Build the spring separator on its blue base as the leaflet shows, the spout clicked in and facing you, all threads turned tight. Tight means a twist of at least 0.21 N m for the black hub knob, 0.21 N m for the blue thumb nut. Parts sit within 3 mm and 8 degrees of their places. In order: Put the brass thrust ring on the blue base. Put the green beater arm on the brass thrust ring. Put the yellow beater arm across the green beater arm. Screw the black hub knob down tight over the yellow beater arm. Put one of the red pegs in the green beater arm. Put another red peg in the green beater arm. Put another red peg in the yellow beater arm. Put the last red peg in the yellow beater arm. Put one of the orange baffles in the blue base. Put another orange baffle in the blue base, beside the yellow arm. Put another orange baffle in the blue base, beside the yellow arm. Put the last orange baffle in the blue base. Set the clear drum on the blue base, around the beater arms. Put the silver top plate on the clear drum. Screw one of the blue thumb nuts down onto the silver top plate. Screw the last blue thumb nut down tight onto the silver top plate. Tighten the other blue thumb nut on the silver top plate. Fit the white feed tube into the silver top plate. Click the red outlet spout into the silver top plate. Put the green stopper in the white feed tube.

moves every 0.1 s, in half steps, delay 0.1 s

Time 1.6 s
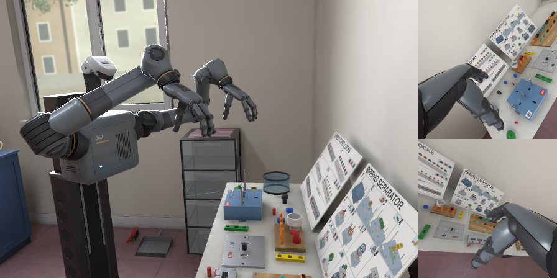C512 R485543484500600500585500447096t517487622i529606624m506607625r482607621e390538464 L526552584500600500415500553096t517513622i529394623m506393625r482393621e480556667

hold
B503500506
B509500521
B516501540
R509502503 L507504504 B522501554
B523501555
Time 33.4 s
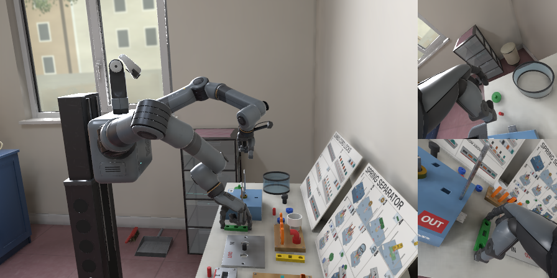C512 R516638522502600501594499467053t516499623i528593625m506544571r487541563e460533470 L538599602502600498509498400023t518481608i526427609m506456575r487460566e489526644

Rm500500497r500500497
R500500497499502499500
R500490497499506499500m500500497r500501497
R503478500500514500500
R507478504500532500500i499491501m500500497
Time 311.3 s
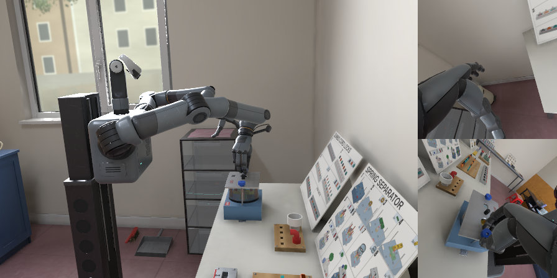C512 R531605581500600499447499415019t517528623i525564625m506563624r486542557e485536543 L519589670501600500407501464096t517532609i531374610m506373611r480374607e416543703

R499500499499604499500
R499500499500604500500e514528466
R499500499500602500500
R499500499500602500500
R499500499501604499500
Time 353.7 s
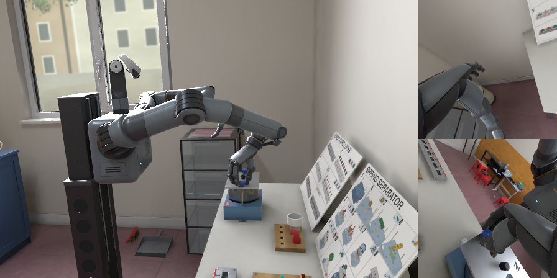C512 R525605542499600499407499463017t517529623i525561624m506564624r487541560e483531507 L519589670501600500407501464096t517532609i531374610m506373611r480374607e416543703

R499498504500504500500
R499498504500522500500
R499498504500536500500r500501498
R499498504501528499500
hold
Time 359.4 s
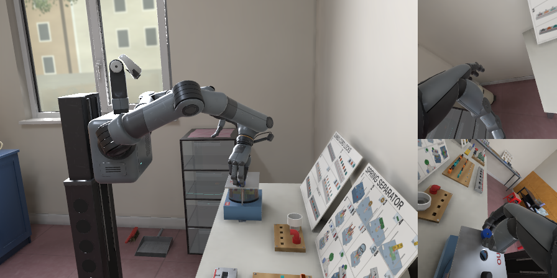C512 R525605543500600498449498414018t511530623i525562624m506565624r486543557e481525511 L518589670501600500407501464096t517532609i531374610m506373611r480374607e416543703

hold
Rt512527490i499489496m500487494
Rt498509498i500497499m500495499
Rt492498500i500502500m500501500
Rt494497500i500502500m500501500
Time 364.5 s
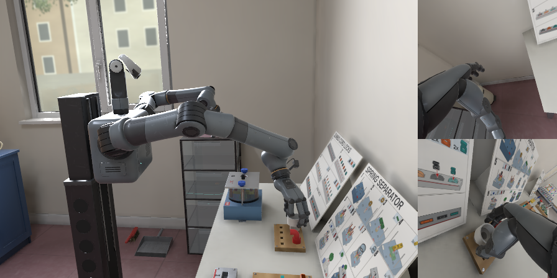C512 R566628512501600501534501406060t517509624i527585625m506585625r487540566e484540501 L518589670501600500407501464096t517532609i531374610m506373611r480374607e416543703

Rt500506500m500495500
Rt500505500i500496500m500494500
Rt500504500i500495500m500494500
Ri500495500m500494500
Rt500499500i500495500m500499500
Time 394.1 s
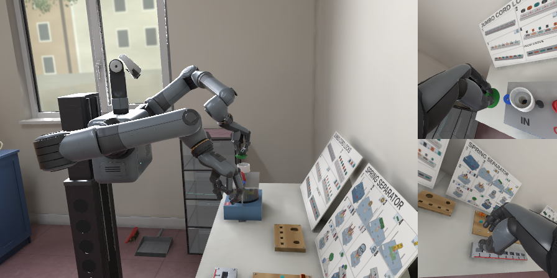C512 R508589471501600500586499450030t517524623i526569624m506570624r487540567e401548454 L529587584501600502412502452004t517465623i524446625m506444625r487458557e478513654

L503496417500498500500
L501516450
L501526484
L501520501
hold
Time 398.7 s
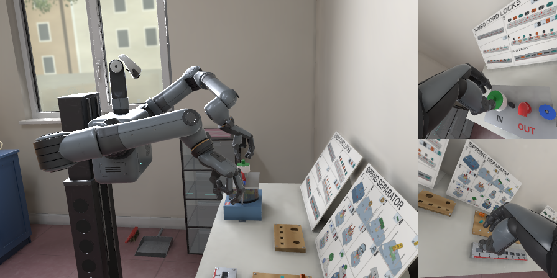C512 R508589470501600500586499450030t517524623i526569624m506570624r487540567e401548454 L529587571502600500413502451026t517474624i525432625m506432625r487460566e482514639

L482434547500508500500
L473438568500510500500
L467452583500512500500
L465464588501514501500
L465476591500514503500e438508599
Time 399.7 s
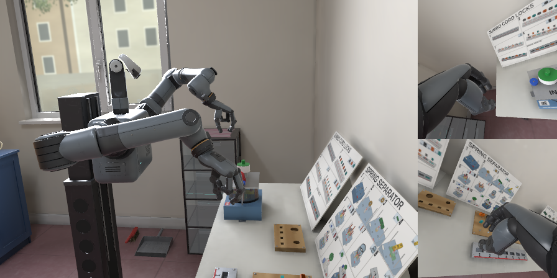C512 R508589471501600500586499450030t517524623i526569624m506570624r487540567e401548454 L513569613502600499404502472026t517474624i525432625m506432625r487460566e453516685

L470532577503510503500
L477540558501506501500
L488538536500504500500
L495530514
L499518504
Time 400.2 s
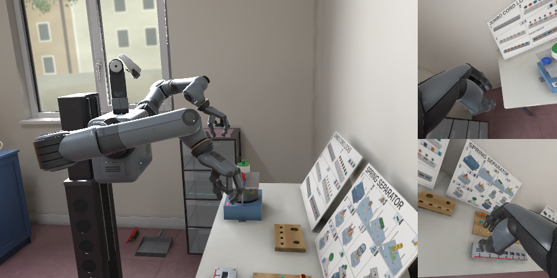C512 R507589471501600500586499450030t517524623i526569624m506570624r487540567e401548454 L506578629501600500402501479026t517474624i525432625m506432625r487460566e434530699

L500506500501500501500
hold
hold
hold
hold
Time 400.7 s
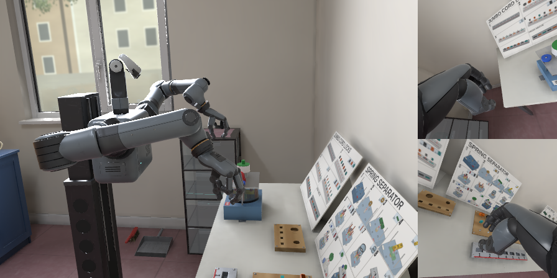C512 R508589470501600500586499450030t517524623i526569624m506570624r487540567e401548454 L506579629501600501402501479026t517474624i525432625m506432625r487460566e434530699

hold
hold
hold
hold
hold
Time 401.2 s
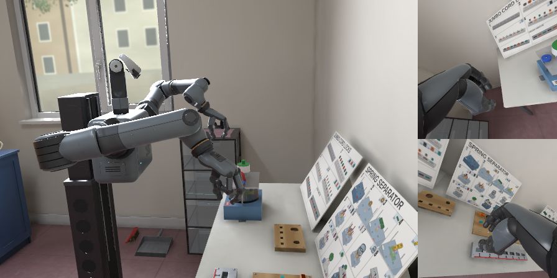C512 R508589470501600500586499450030t517524623i526569624m506570624r487540567e401548454 L506579629501600501402501479026t517474624i525432625m506432625r487460566e434530699

done
